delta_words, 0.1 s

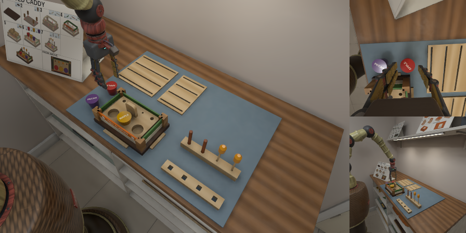R -246 600 649, 0 100 0, 60 0 80, 62. Base. Camera 695, 2 79 61, 100 -3 0

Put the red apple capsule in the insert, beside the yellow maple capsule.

R down 19 B500500500
